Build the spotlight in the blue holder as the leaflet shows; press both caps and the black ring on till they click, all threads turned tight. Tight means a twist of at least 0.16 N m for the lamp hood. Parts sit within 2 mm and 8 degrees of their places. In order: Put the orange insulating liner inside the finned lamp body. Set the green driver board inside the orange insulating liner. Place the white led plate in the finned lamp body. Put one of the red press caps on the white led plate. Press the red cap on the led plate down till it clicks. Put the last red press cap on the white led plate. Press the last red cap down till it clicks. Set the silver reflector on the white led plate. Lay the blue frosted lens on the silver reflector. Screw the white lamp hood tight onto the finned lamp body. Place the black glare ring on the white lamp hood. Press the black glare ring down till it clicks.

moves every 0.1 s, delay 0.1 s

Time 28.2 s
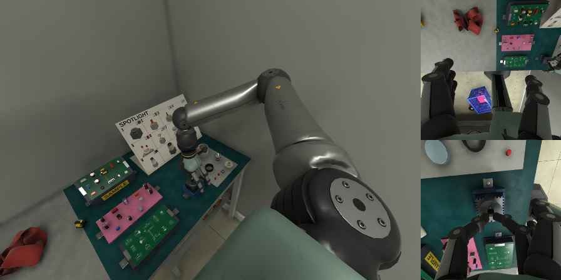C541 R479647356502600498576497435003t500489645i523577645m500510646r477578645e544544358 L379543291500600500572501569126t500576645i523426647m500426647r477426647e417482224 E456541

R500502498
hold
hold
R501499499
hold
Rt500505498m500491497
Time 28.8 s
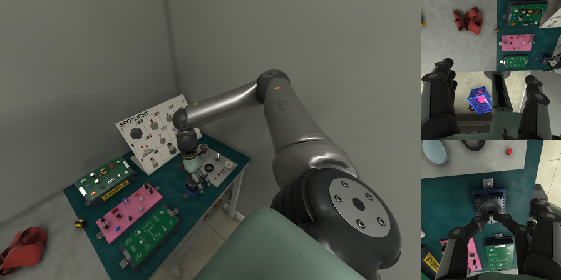C541 R479648356502600498576497435003t500489645i523577645m500510646r477578645e544544358 L379543291500600500572501569126t500576645i523426647m500426647r477426647e418482224 E456541

Rt500492504m500509504r500498501
Rt500468508i500498501m500531506r500497501
Rt500444503i500497501m500557501r500496501
Rt500443500m500548499r500497501
Rt500452496i500498501m500530497
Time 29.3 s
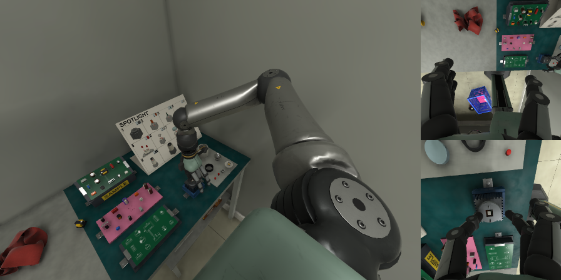C541 R479647356501600498576498435067t500462652i523575646m500547653r477575646e544544359 L379543291500600500572501569126t500576645i523426647m500426647r477426647e417482224 E456541

Rt500475494m500519495
Rt500486495
Rt500491496
R500494498t500499498i500496500m500499499r500496500
R501489499t500504499i500492500m500493499r500492500
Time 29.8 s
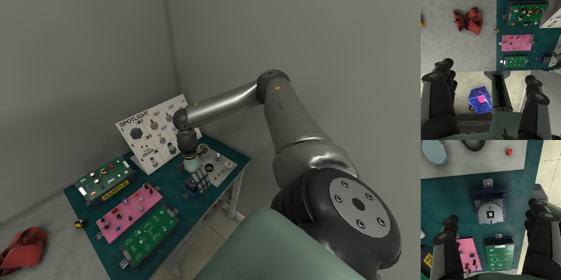C541 R479648356502600498576497435126t500426646i523574646m500573647r477574646e544544358 L379543291500600500572501569126t500576645i523426647m500426647r477426647e418482224 E456541

R506487504500497500500t500509500i500490500m500490500r500490500 L500500498
R515489511500495500500t500510500i500489500m500489500r500489500
R526495518500492500500t500510500i500489500m500489500r500489500
R533501523500489500500t500508500i500489500m500489500r500489500e526500496
R536505525501487500500t500506499i500489500m500489500r500489500e526500495
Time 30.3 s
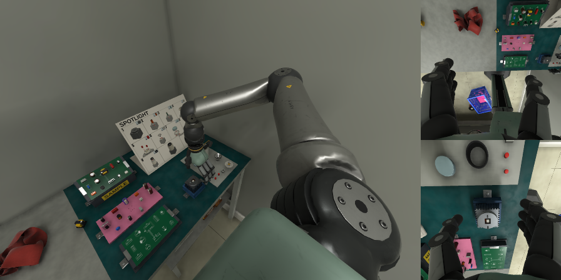C541 R487643362502600498582497442103t500438646i523558647m500558647r477558647e551543357 L379543291500600500572501569126t500576645i523426647m500426647r477426647e418482224 E456541

R536505526501486500500t500506499i500489500m500489500r500489500
R536505526501485500500t500507499i500488500m500489500r500488500
R536505526501485500500t500508500i500488500m500489500r500488500
R536506525500485500500t500509500i500490500m500490500r500490500
R535505525500485500500t500510500i500495500m500495500r500495500
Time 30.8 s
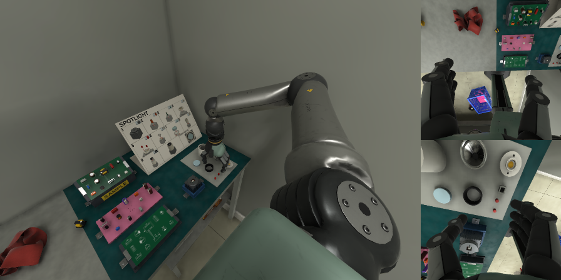C541 R507647377502600499594498467078t500447645i523542647m500542647r477542647e567545354 L379543291500600500572501569126t500576645i523426647m500426647r477426647e417482224 E456541

R534505524501487500500t500510500i500497500m500496500r500497500
R531504522501489500500t500510500i500498500
R525506518501492500500t500499500r500498500
R518510512501494500500t500503500i500496500m500496500r500496500
R511512507501496500500i500499500m500499500r500499500
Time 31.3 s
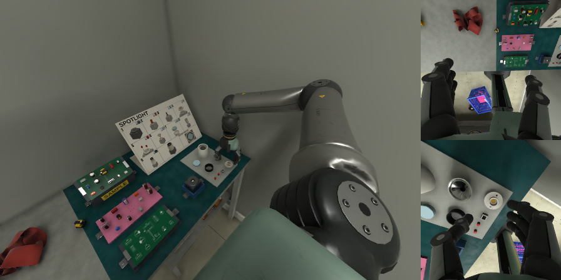C541 R523651389502600500599498487063t500456645i523537647m500537647r477537647e576548350 L379543291500600500572501569126t500576645i523426647m500426647r477426647e417482224 E456541

R504511502500498500500t500505500
R501509499500499500500i500501500m500501500e498507502
R500505499i500499500m500499500r500499500e499508502
R500502499t500502500i500501500m500501500r500501500
hold
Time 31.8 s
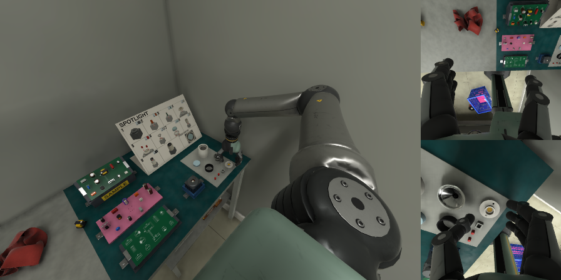C541 R525657391502600500599498490058t500460645i523536647m500536647r477536647e576553350 L379544290500600500572501569126t500576645i523426647m500426647r477426647e417483223 E456541

R500499498r500501500
hold
hold
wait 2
R499501499
R499504499
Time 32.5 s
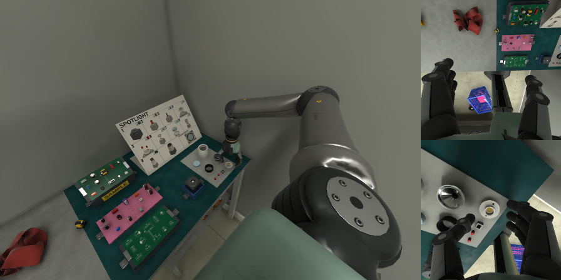C541 R525657391502600500599498490058t500461645i523537647m500537647r477537647e576553350 L379544290500600500572501569126t500576645i523426647m500426647r477426647e416483223 E456541

R499505499
R499504499501500500500
R500504499
R500504498
R500504498
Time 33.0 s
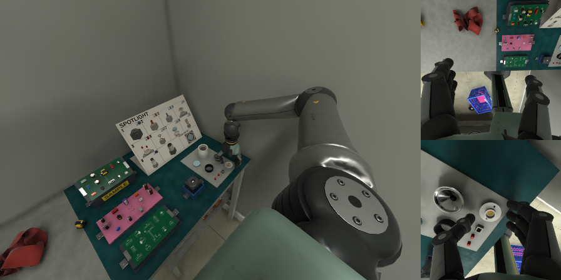C541 R525660391502600501599498490058t500461645i523537647m500537647r477537647e575553351 L379544290500600500572501569126t500576645i523426647m500426647r477426647e416483223 E456541

R500504499
R500504499
R500504499
R500503499
R500502499
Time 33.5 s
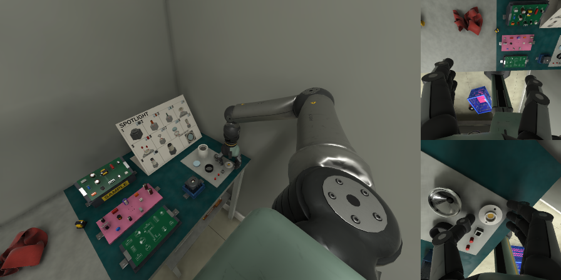C541 R525663391502600501599498490058t500461645i523537647m500537647r477537647e574554351 L379544290500600500572501569126t500576645i523426647m500426647r477426647e416483223 E456541

R500502499
R500502498
R500499499
R501498498
hold
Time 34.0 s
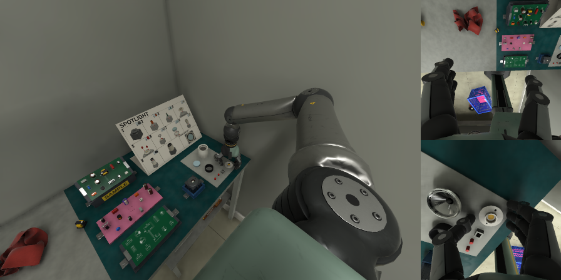C541 R525664391502600501599498490058t500461645i523537647m500537647r477537647e574555351 L379544291500600500572501569126t500576645i523426647m500426647r477426647e416483223 E456541

hold
R500499499
hold
Rt500502500i500498500m500498500r500498500
Rt500505500i500495500m500495500r500495500
hold
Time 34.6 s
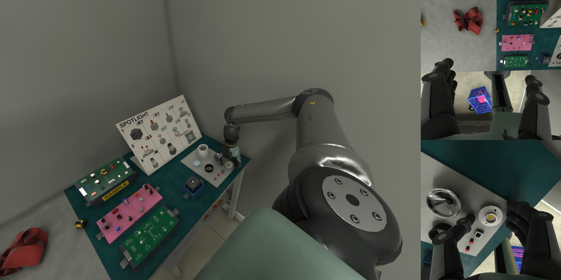C541 R525664391502600501599498490057t500461645i523536647m500536647r477536647e574555351 L379544290500600500572501569126t500576645i523426647m500426647r477426647e416483223 E456541

Rt500505500i500495500m500495500r500495500
Rt500505500i500495500m500495500r500495500
Rt500505500i500495500m500494500r500495500
Rt500505500i500495500m500494500r500495500
Rt500506500i500494500m500494500r500495500
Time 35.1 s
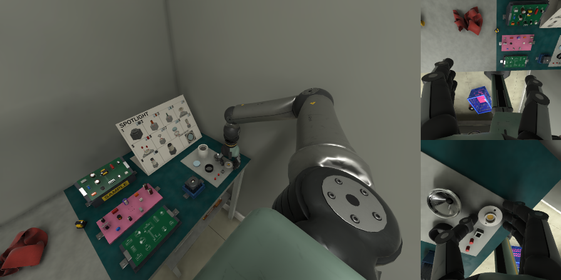C541 R525664391502600501599498490044t500467645i523529647m500529647r477529647e574555351 L379544291500600500572501569126t500576645i523426647m500426647r477426647e416483223 E456541

Rt500501500i500494500m500499500r500495500
Ri500494500r500495500
Ri500494500r500495500
Ri500494500m500499499r500495500
Ri500494500r500495500
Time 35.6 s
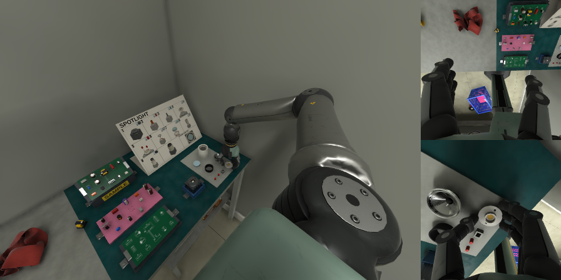C541 R525664391502600501599498490044t500467645i523521647m500529647r477522647e574555351 L379544291500600500572501569126t500576645i523426647m500426647r477426647e416483223 E456541

Ri500494500r500495500
Ri500494500r500495500
Ri500499500r500495500
Rt500504499i500498499m500498500r500499500
Rr500500499
R500497498
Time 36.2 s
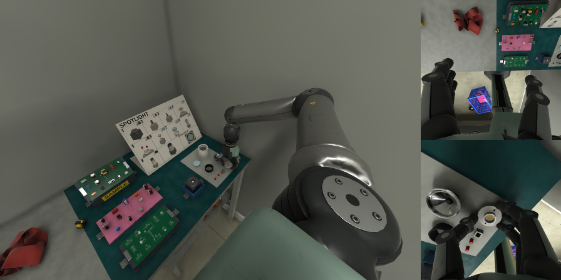C541 R525664391502600501599498490044t500467645i523517647m500528647r477517647e574555351 L379544291500600500572501569126t500576645i523426647m500426647r477426647e416483223 E456541

R499489497
R495481495
R485478487
R473478478
R464479472
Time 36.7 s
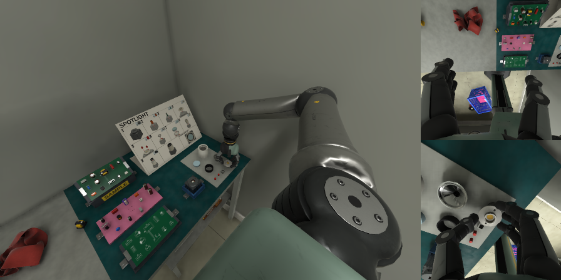C541 R522658388502600501599498490043t500468645i523517647m500528647r477518647e575553351 L379544290500600500572501569126t500576645i523426647m500426647r477426647e416482223 E456541

R461481470
R460481468
R461481468e472489509
R461481468
R460481467
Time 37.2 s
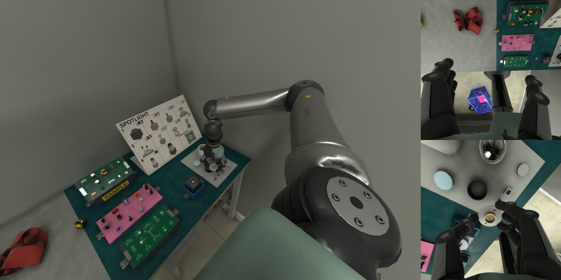C541 R501648373502600501599498490043t500468645i523517647m500528647r477518647e566549354 L379544291500600500572501569126t500576645i523426647m500426647r477426647e416483223 E456541

R463483468e463482506
R464486471
R471496477
R481509483
R490514491
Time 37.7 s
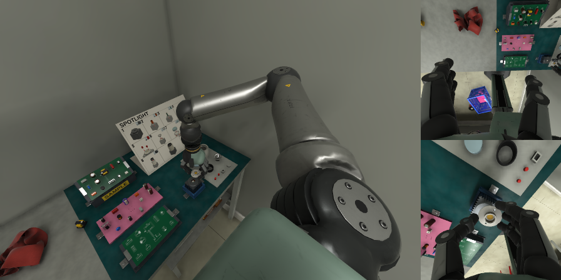C541 R482641358502600501599498490043t500468645i523517647m500528647r477518647e549542358 L379544291500600500572500569126t500576645i523426647m500426647r477426647e417482223 E456541

R497514497
R501510499
R501505499
hold
R500500499
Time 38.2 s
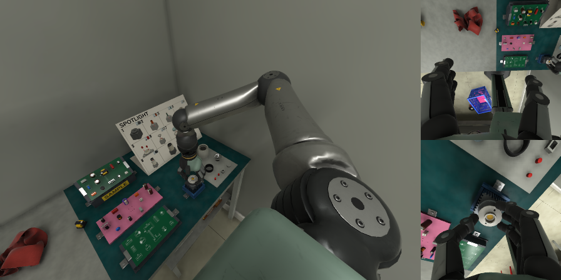C541 R479647356502600501599498490043t500468645i523517647m500528647r477518647e545545358 L379544291500600500572501569126t500576645i523426647m500426647r477426647e417482223 E456541

hold
hold
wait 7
R499500499
R499501499500499501500
R500501499
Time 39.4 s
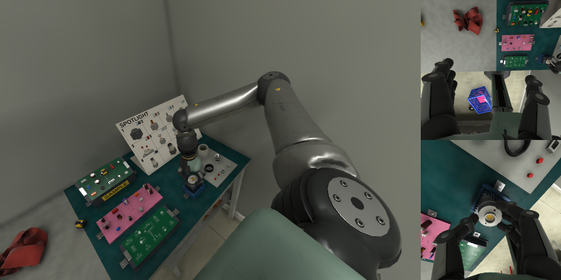C541 R479647356502600501599499490043t500468645i523517647m500528647r477518647e545545358 L379544291500600500572501569126t500576645i523426647m500426647r477426647e417482223 E456541

R501502499
R500503499
R500503498
R500503498
hold
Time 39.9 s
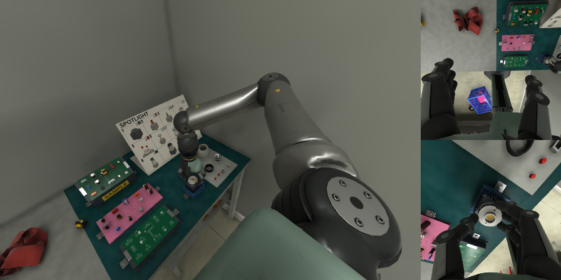C541 R479649356501600501600499491043t500468645i523517647m500528647r477518647e545546359 L379544291500600500572501569126t500576645i523426647m500426647r477426647e417482223 E456541

hold
Rm500498499r500499500
Rt500501500i500504501m500501500r500504501
Rt500490504i500526505m500513503r500520505
Rt500472504i500554500m500530503r500557499
Rt500463501i500574486m500536501r500568490
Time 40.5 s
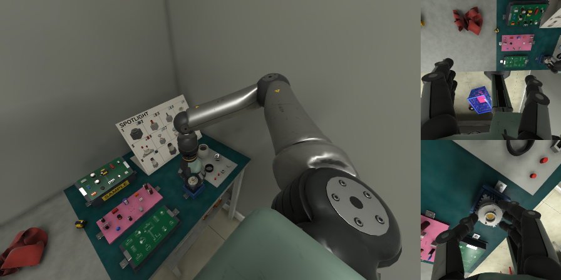C541 R479650356501600501600499491053t500464647i523529651m500534649r477528650e545547359 L379544291500600500572501569126t500576645i523426647m500426647r477426647e417482223 E456541

Rt500465497i500562479m500534497r500556485
Rt500479496i500537481r500530486
Rt500489497i500516489m500511497r500513492
Rt500493498i500508494r500512491
Rt500496498m500501499r500510492
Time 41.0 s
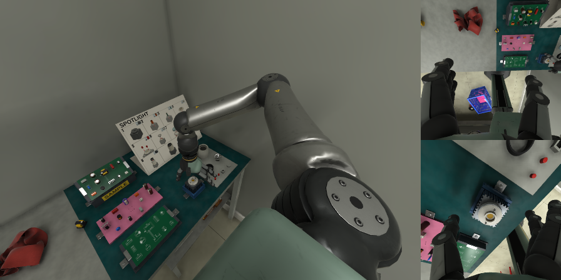C541 R479650356501600501600499491126t500428646i523600632m500573647r477594636e545547359 L379544291500600500572501569126t500576645i523426647m500426647r477426647e417482223 E456541

R500497499t500502499m500497500
R500495499t500507499m500493500
R500493499t500510500m500490500
R500491499500501500500t500510500m500489500
R501489499500502500500t500509500m500489500
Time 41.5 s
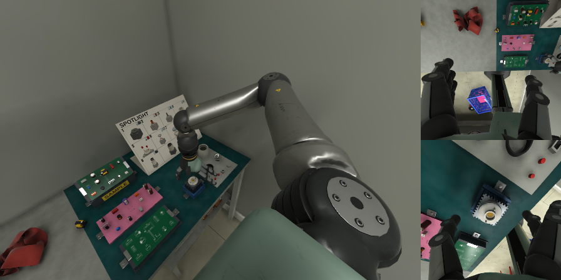C541 R479648356501600500600499491114t500433645i523601630m500565647r477599632e545546358 L379544291500600500572501569126t500576645i523426647m500426647r477426647e417482223 E456541

R503487500501502500500t500508500m500489500
R506488502501503499500t500506500m500489500
R511492504500503499500t500506500m500489500
R515497506500504499500t500506499m500489497
R517501507500504500500t500507499m500488493e513499498
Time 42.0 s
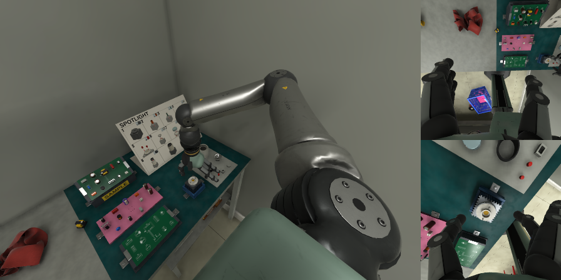C541 R483643358502600501599499485088t500443646i523601630m500549647r477599632e549544358 L379544291500600500572501569126t500576645i523426647m500426647r477426647e417482223 E456541

R518504507500505500500t500508499m500488488
R519505507499506499500t500509499m500489486
R519506508499506499500t500509496m500490490
R518506508500506499500t500509493m500490495
R518506507500506499500t500509490m500490498
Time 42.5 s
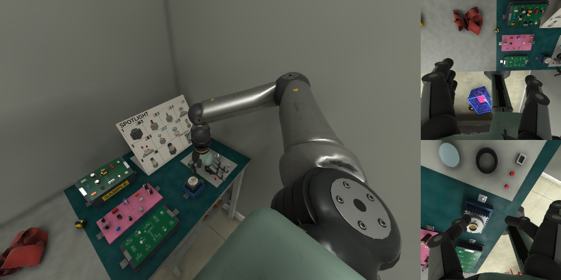C541 R493646362502600499597497475058t500455643i523601630m500530631r477599632e557545357 L379544291500600500572501569126t500576645i523426647m500426647r477426647e416482223 E456541

R519505508500506499500t500510488m500489500
R518506508500506499500t500510490m500495500
R517507507500505499500t500509493m500495500
R515508505500505499500t500508497m500497500
R512510504500504500500t500507500
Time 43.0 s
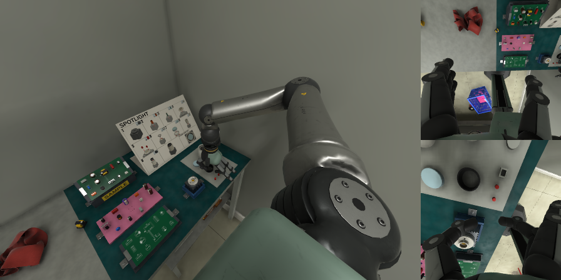C541 R502650367504600499594496465033t500469629i523601630m500520631r477599632e564548355 L379544291500600500572501569126t500576645i523426647m500426647r477426647e416482223 E456541

R509511503500504500500t500506501
R507512502500503499500t500506501
R504512501500503499500t500505500
R502511500t500505500
R501509499501502500500t500500499i500501499m500498499
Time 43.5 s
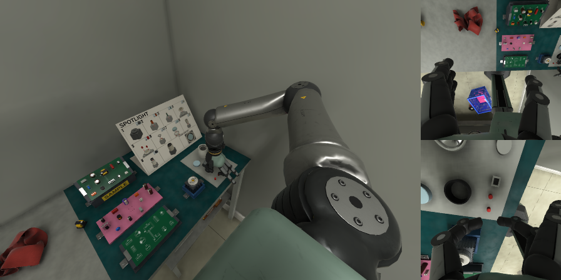C541 R506657369505600498591494459023t500477630i523601630m500518631r477599632e566551355 L379544291500600500572501569126t500576645i523426647m500426647r477426647e416482223 E456541

R500508499t500500499i500499501m500497499r500501499
R500507498500501500500t500502500i500501499m500500499r500504497
R500506499t500502499i500501499m500498499r500503498
R500504499t500503500i500502498m500502501r500504496
R500503499m500501501
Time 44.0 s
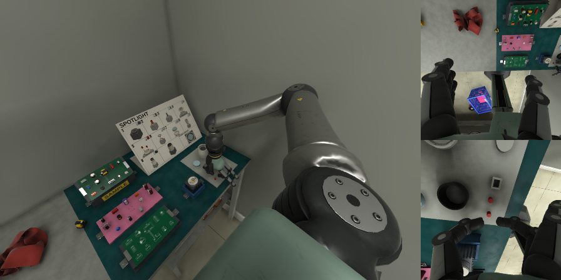C541 R506661369505600498590495457019t500479629i523600631m500516630r477601631e565553355 L379544291500600500572501569126t500576645i523426647m500426647r477426647e416482223 E456541

R500502498t500501500i500503497r500502498
R500501498r500504496e496499501
R500501499r500504496e495498501
R500500499
hold
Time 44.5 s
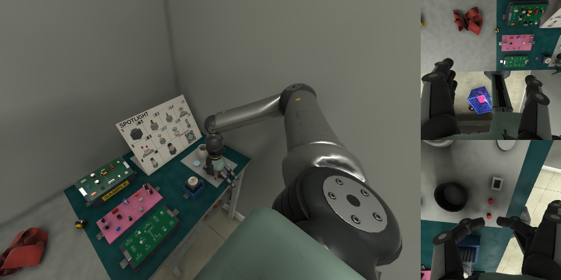C541 R506663369505600498590495457019t500481629i523600631m500517631r477600632e564553355 L379544291500600500572501569126t500576645i523426647m500426647r477426647e416482223 E456541

hold
R500499499
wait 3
R500502498
R499504498
R498504498
R499504498
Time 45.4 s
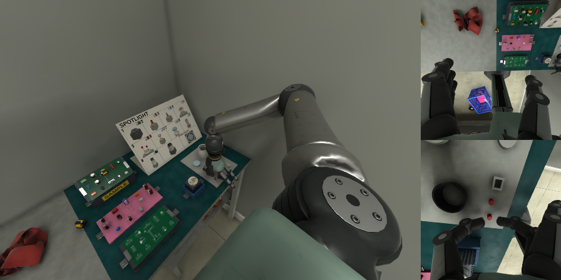C541 R506664369505600498590495457019t500481629i523600631m500517631r477599632e563553355 L379544291500600500572501569126t500576645i523426647m500426647r477426647e416482223 E456541

R499504498501500501500
R499504498
R500504499e499508500
R501504499e498508501
R501503499e499505500
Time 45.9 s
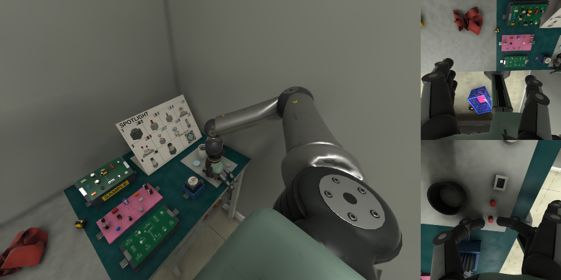C541 R506667369504600499590495457019t500481629i523600631m500517631r477599632e563555356 L379544291500600500572501569126t500576645i523426647m500426647r477426647e416482223 E456541

R499501499
R500501499
R500501498
R500502498
R500499499
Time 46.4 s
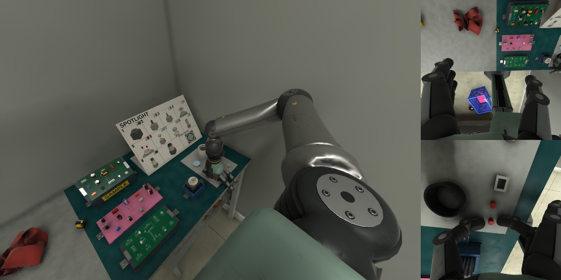C541 R505669369504600499590496457018t500481628i523600631m500517631r477599632e563557356 L379544291500600500572501569126t500576645i523426647m500426647r477426647e416483223 E456541

hold
Rt500499501
hold
Rt500499501
hold
Rt500501501i500502498m500499500r500503497
R500499498t500504501m500495500
Rt500505500
Rm500495500
Rt500504500m500495500r500504496
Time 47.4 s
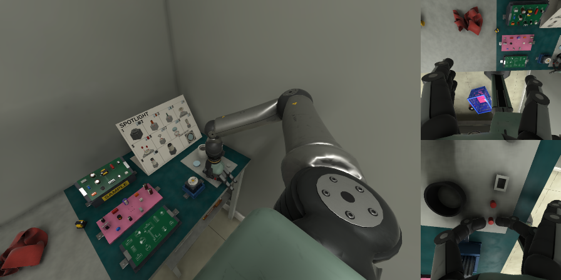C541 R505668369504600499590496457015t500483629i523600632m500515631r477598633e563557355 L379544291500600500572501569126t500576645i523426647m500426647r477426647e416483223 E456541

Rt500503500m500495500
Rt500503500m500495500
Rt500499499m500498498
Rt500501498i500500499m500495496r500502499
Ri500497503r500498501
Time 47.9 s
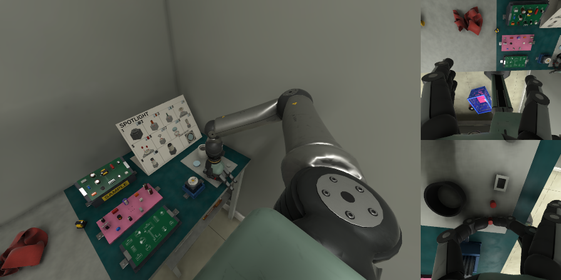C541 R505668369504600499590496457006t500486629i523600632m500510632r477598633e563557356 L379544291500600500572501569126t500576645i523426647m500426647r477426647e416483223 E456541

R500498499t500503499i500495504m500495498r500496503
R500492499500501500500i500496503r500494505
R498485498500502500500i500496503r500493505
R490478495500505500500t500503499i500496503r500493505
R481473491500508500500i500496503r500496502
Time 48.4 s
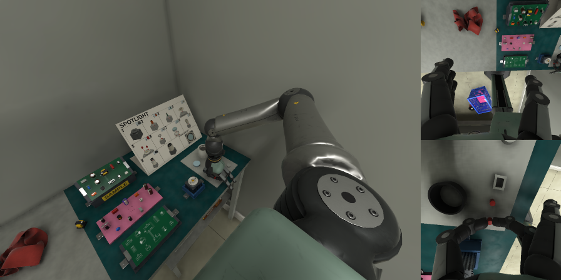C541 R505666368504600498590496456005t500486629i523594637m500509630r477593637e564556355 L379544291500600500572501569126t500576645i523426647m500426647r477426647e416483223 E456541

R473471487499511500500i500498501r500497502
R467470485500513500500r500497502
R467472485500513500500r500496502
R470475486500511500500e474487504
R474482488499509500500e475483503 Le500501503
